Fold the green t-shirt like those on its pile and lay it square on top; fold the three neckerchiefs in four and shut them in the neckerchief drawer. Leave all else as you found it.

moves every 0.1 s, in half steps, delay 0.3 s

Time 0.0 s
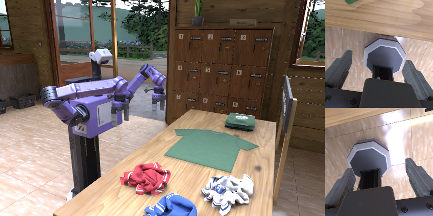C516 R445614551500600500452500412094e369570515 L497617613500600500452500412094e472559693

hold
R500496500 L500496500
R500486500e500486500 L500486500e500488500
R500472500e500472500 L500472500e500472500
R500456500e500456500 L500456500e500456500
R500444500e499446502 L500444500e498446499
R500434500e498440504 L500434500e496442498
R500436500e498440504 L500436500e496442498
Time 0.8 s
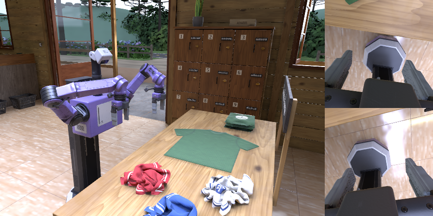C516 R445612551500600500452500412094e369568516 L497615613500600500452500412094e472557693

R499440502e499444502 L500440500e498444499
R499446502e500446500 L500446500e500446500
R500446500e501446498 L500446500e500446500
R500446500e501446498 L500446500e500444500
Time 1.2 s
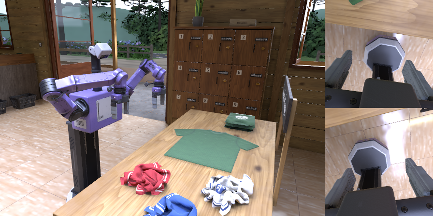C516 R445601551500600500452500412094e369556516 L497604613500600500452500412094e472546693

R500444500e500444500 L497444501e500444500
R500446500e500444500 L497444501e500444500
R500444500e500444500 L500444500e500444500
R500444500e500444500 L500444500e500444500
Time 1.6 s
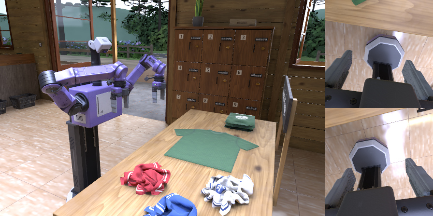C516 R445594551500600500452500412094e369550516 L497596613500600500452500412094e472539693

R500446500e500446500 L500446500e500444500
R500446500e500446500 L500446500e500446500
R500448500e500448500 L500448500e502448501
R500456500e500450496 L500456500e504450502
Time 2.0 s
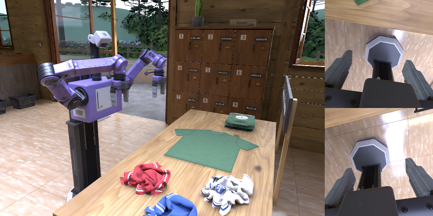C516 R445583551500600500452500412094e369539516 L497586613500600500452500412094e472528693

R500468500e500462496 L500468500e505460503
Le504476502
hold
hold
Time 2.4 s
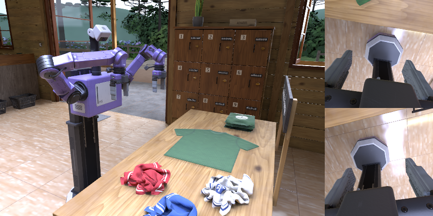C516 R445576551500600500452500412094e369532516 L497579613500600500452500412094e472522693

hold
R497480468495510496500 L523478531498490495500
R497460435493520492500 L548458559496480489500
R494446407490528489500 L567440584496472485500
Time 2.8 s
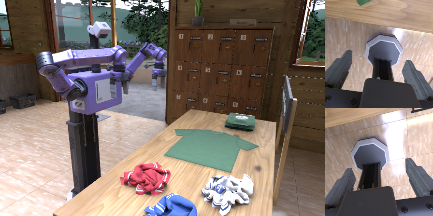C516 R445574551500600500452500412094e370530515 L497577613500600500452500412094e473519693

R493440400489530486500e459510492 L572434592497470483500e484510568
R493440396489530486500e469520486 L573432595497470483500e500528568
R494440394489530486500e475520486 L576432594497470483500e516544567
R495440392488532488500e479514493 L577434595497468483500e513544559
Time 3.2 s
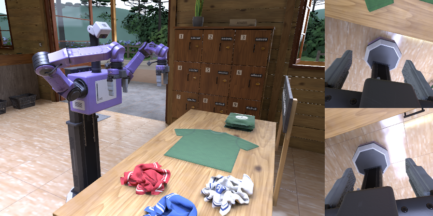C516 R444567539505600495442499419094e364530515 L506569624507600498464501407094e469519702

R495438392488532488500e483504499 L579432596497468483500e511538549
R494438394486532487500e486500502 L577432597497468483500e503530541
R493440400488530488500e489498504 L572434592497470483500e498520532
R494458427491522491500 L551454567497478488500
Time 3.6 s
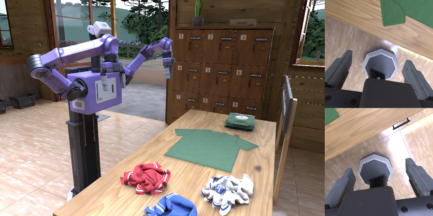C516 R443559524510599489430499428094e361533514 L517560637515599497478501403094e471524710

R498476457 L529474538
R499490482496504498500
hold
hold
